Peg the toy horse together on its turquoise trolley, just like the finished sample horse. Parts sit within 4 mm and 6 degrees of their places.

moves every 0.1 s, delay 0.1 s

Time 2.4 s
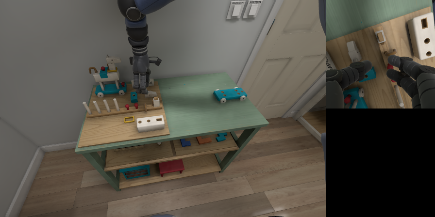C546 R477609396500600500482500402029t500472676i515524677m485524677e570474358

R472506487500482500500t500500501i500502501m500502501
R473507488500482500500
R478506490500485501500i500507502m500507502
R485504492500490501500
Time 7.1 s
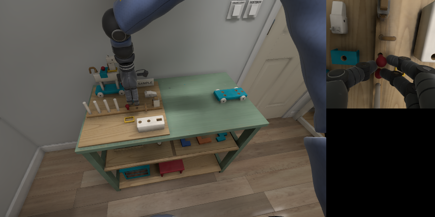C546 R464622389500600500516500401010t500482676i515520678m485509677e555478361

R545482490e543484488
R552494493i500496499e546493491
R554500499e546498493
R553499505t500503500m500499500e545499492
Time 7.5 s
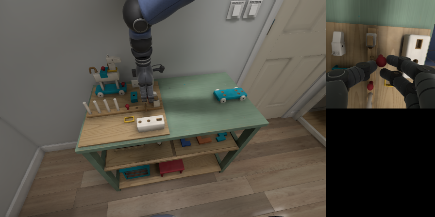C546 R485614386500600501516501401010t500482676i515520678m485509677e572470356

R553500509t500503499i500496499e543500491
R552500511e548510495
R552499512t500504499i500495499m500498500e552518497
R553500514i500494498m500498499e555525498
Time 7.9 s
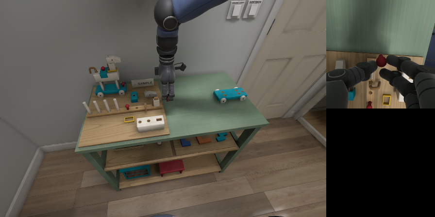C546 R505614389499600500516501401009t500482676i515520678m485508677e592471352

R552500515t500504499e553524495
R552500515e550527494
R551500515e547526492
R552500515
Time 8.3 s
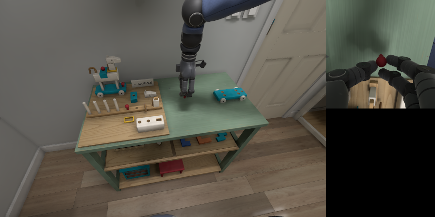C546 R527615396499600500516500401008t500483677i515520678m485506677e615481349

R552499516e540519487
R552499516e540524487
R552500515e535520486
R552500515e529511484
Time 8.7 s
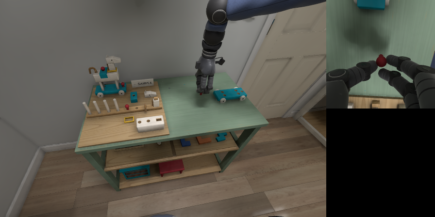C546 R553615403499600500516500401008t500483677i515520678m485506676e633490343

R551499515e525507484
R551499515e523507484
R551499515e521507485
R552499516e519507486
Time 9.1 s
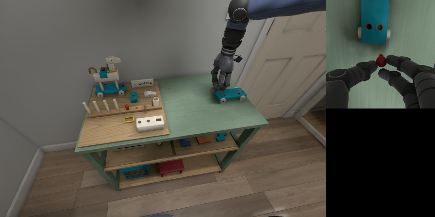C546 R575616410499600500516500401008t500483677i515520678m485506676e645494336

R552499515e517507487
R552499515e516508488
R551500515e513507490
R550500515
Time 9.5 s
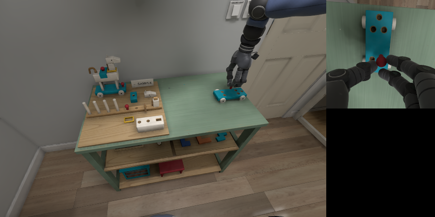C546 R595616416499600500516500401008t500483677i515520678m485506676e653496329

R543499513
R535498510
R523498506
R514498503
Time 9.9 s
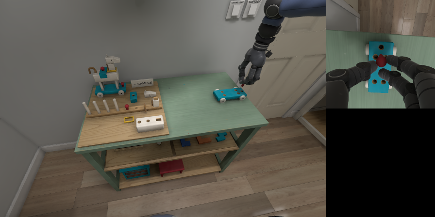C546 R615616422499600500516500401008t500483677i515520678m485506676e657499326

R506498501
hold
hold
hold
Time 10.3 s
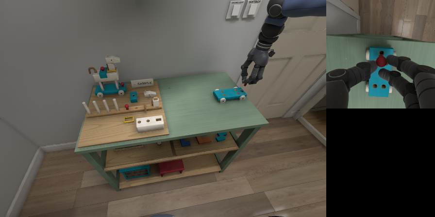C546 R618616423500600500516500401008t500483677i515520678m485506676e658499325

R498501499500500499500
R497505499500499498500e499509507
R496511498500499497500e501516509
R496516498500500497500
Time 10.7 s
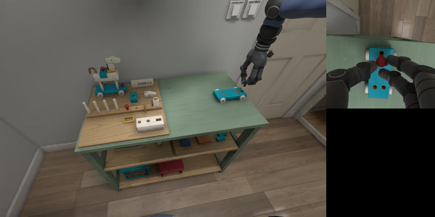C546 R617618423502600500517500401008t500483677i515520678m485506676e657500326

R497517498500501497500
R498514499500500498500
R498510499
R499507499
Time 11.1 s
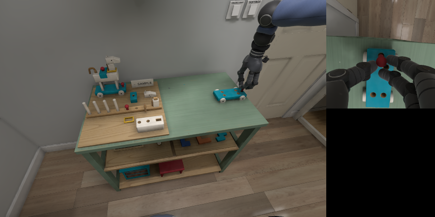C546 R617626423505600500517499401008t500483677i515520678m485506676e657505329

R499507499
R499508499
R499508499
R499507499
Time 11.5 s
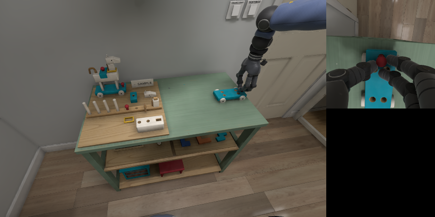C546 R617629423505600500517499401008t500483677i515520678m485506676e657507330

hold
hold
hold
hold
hold
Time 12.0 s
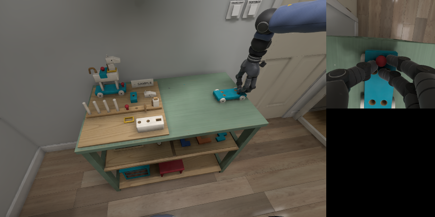C546 R617631423505600500517499401007t500483676i515519678m485506676e657508331

hold
R500498499
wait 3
Rt500502499i500497499
Rt500500499i500499500
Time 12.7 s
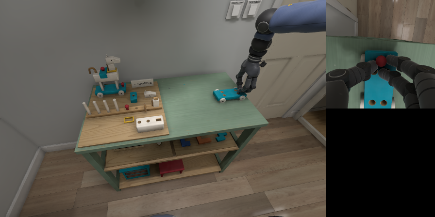C546 R617631423505600500517499401007t500483676i515519678m485506676e657508331

Rt500498500i500502500m500502500
Rt500497500i500503500m500503500
Rt500496500i500504500m500505500
Rt500494500i500506500m500512501
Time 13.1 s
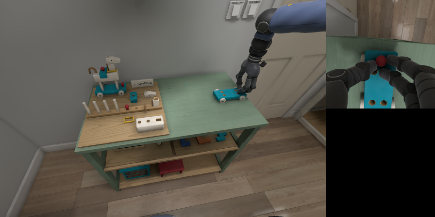C546 R617631423505600500517499401011t500481676i515521678m485508676e657508331

Ri500503500m500513501
Ri500499500m500511501
Ri500498500
hold
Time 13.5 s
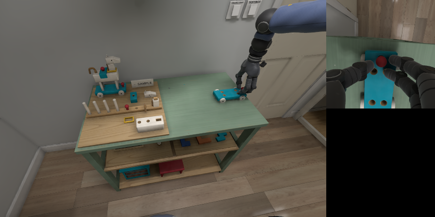C546 R617631423505600500517499401024t500476676i515525678m485519677e657508331

R499495499
R498490499
R491486498m500501500
R479485495500498500500
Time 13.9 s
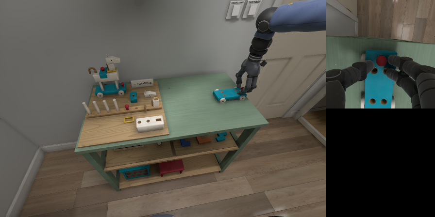C546 R617630423505600500517499401025t500475676i515524678m485523678e657507330

R465486492500496500500t500501500i500499500m500499500e489491507
R453489490500494500500t500504499i500496499m500497500e484490511
R447491488500494500500t500501500i500499500m500499500e482492514
R445493487499494500500t500504499i500497499m500498499e481494516
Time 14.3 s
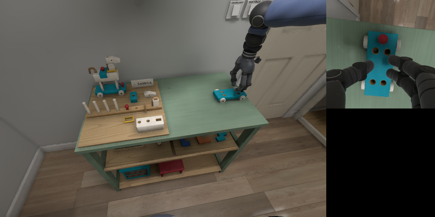C546 R606625421505600501521499402025t500476676i515523678m485523678e653503332

R445493488499494501500t500501500i500499500m500499500e480495517
R445493488499493501500t500499501i500500501m500500501e479495517
R445493487500493501500i500501501m500501501e478495517
R445493488500494501500e476495517
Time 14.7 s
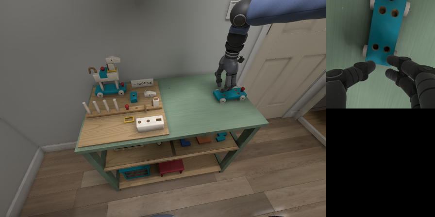C546 R583623416505600500530499404020t500479676i515521677m485521677e644499339

R445493488500494501500e474495518
R444492488499494501500e472495518
R445492488499494501500e471495518
R445493488500493501500e470496518
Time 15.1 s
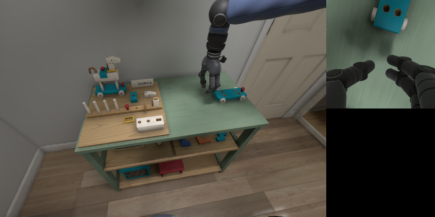C546 R557620410505600501540499408022t500477677i515522678m485522678e633495347

R445493488500493501500e469495517
R444493487500494501500e466496517
R445494487499494501500e465497517
R445493488500494501500e464497516
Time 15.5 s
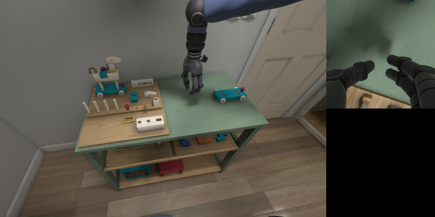C546 R534617406504600501548499412022t500477677i515522678m485522678e618492354

R445493488500493501500e463497515
R444493487500493501500e461498514
R445493488500494501500e460498513
R445493488500494501500e459498512
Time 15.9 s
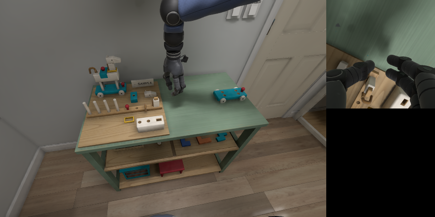C546 R514615401503600501556499417022t500477677i515522678m485522678e601490360

R445493488500494501500e458499511
R445493488500493501500e457500509
R445493487499493501500e456500508
R445493487499494501500e455499506
